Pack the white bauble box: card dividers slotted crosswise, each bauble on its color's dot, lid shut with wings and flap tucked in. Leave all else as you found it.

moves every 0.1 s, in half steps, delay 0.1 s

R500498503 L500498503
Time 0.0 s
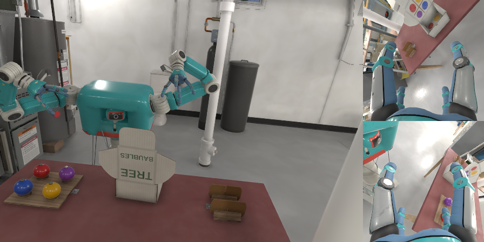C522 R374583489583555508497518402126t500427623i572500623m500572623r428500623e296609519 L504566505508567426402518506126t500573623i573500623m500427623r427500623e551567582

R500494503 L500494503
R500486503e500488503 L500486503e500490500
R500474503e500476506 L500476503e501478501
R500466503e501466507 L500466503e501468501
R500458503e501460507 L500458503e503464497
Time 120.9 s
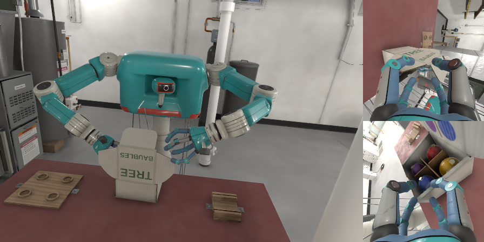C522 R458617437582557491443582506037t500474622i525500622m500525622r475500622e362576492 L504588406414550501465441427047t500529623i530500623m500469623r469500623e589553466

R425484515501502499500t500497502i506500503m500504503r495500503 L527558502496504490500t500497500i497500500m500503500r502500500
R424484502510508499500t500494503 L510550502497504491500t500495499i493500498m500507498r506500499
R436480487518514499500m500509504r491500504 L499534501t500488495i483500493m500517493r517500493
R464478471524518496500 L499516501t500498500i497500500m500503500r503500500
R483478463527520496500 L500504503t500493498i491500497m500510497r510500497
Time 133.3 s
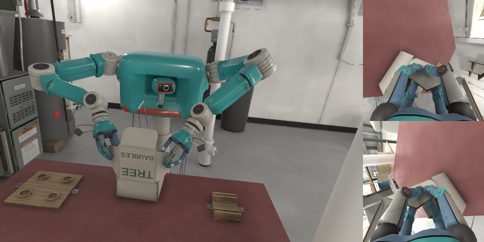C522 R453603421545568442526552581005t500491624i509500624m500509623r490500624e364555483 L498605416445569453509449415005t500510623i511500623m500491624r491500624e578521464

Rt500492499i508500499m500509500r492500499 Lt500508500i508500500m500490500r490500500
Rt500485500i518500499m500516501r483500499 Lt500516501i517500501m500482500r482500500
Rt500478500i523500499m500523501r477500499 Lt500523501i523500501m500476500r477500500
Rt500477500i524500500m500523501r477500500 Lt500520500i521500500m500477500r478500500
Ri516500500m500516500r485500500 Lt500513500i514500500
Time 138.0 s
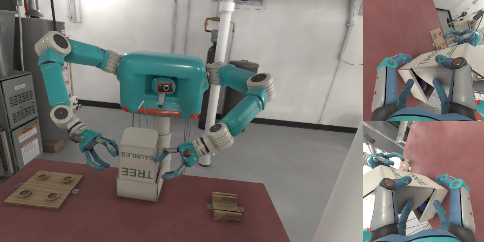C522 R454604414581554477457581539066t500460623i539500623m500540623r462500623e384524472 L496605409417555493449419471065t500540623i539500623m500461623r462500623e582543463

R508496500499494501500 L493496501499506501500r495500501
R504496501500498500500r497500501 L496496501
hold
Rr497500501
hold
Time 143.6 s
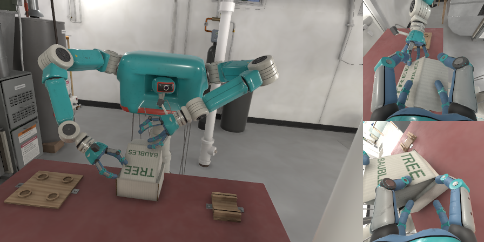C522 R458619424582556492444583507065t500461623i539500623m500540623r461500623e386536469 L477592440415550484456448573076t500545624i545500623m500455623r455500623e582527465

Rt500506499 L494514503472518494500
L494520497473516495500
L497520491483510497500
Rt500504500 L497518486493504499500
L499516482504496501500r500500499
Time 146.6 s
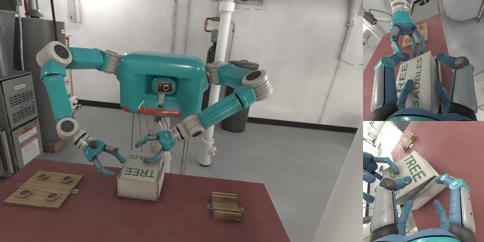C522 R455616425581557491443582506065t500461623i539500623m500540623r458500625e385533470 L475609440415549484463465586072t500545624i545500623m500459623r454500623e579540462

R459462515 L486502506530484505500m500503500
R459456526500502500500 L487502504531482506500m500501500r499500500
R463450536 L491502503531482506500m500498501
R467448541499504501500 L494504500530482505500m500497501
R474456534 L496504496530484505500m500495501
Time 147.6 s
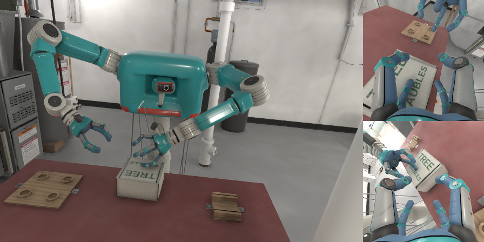C522 R441600435581558488443582507065t500461623i539500623m500540623r460500624e371516482 L472611437415550484449426543071t500545624i545500623m500460623r456500623e577545461

L500502500507496501500m500491500
Lm500490500
L500500503m500490500
Lm500490500
Lm500490500
L501506504m500489500
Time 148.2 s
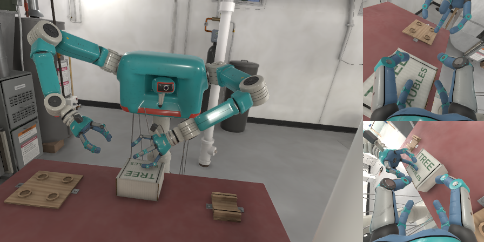C522 R441600435581558488443582507065t500461623i539500623m500540623r460500624e371516482 L472611437415550484448424538073t500545624i545500623m500458623r456500623e577545461

L503508503
L501506501m500490500
L500508503m500489500
L500508503
L500510503m500487500
hold
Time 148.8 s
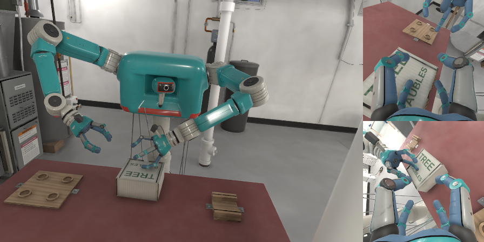C522 R441600435581558488443582507065t500461623i539500623m500540623r460500624e371516482 L472612437415550483448424538073t500545624i545500623m500458623r456500623e577546461

Lm500486500
Lm500485500
Lm500484500
Lm500483500
hold
L500498500500500500500t500504500i504500500m500478499r496500500
L499492501501500501500t500505500i505500500m500476498r495500500
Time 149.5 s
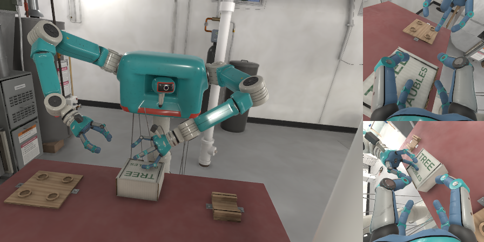C522 R441600435581558488443582507065t500461623i539500623m500540623r460500624e371516482 L472612437415550483447424539073t500545624i545500623m500458623r456500623e576546461

L500488503503500503500i504500500m500476498
R501496501 L504478501m500479497
L508466500503500500500m500482497
L523464497507500499500m500489498
L543468492513500499500m500507501
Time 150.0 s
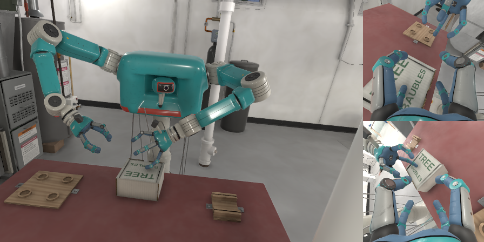C522 R441600435581558488443582507065t500461623i539500623m500540623r460500624e371516482 L473607436415550484448423537101t500549624i549500623m500435621r451500623e577541461

L568480487521498499500m500515502
L588490481527498499500m500516502
L596494478528498497500
L596494478530498496500
L591492481530498496500
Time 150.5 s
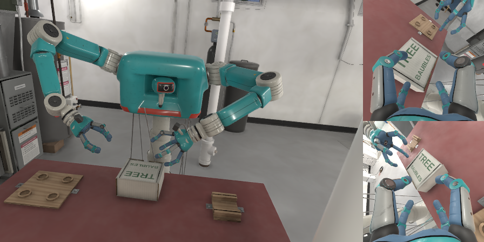C522 R441600435581558488443582507065t500461623i539500623m500540623r460500624e371516482 L495604431416554494446418518087t500549624i549500623m500449623r451500623e593541468

L582492481525498497500e531492520
L564496485520498497500e518492513
L544496491513498499500
L523498497507500499500
hold
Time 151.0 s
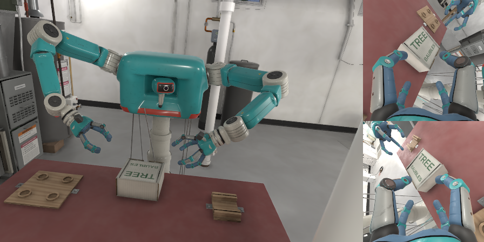C522 R441600435581558488443582507065t500461623i539500623m500540623r460500624e371516482 L513603427417556503444417501086t500549624i549500623m500450623r451500623e601540473

hold
hold
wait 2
L499498501
hold
hold
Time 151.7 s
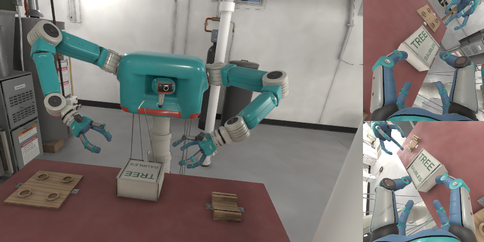C522 R441600435581558488443582507065t500461623i539500623m500540623r460500624e371516482 L513603427418556504444417501086t500549624i549500623m500450623r451500623e601540473

hold
hold
hold
hold
hold
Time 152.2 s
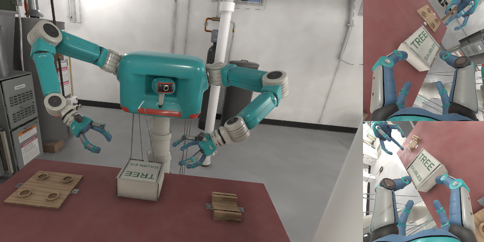C522 R441600435581558488443582507065t500461623i539500623m500540623r460500624e371516482 L513603427418556504444417501086t500549624i549500623m500450623r451500623e601540473

hold
hold
hold
hold
hold
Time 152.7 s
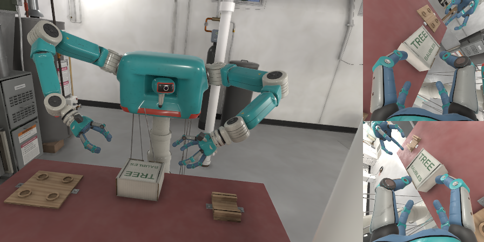C522 R441600435581558488443582507065t500461623i539500623m500540623r460500624e371516482 L513603427418556504444417501086t500549624i549500623m500450623r451500623e601540473

done
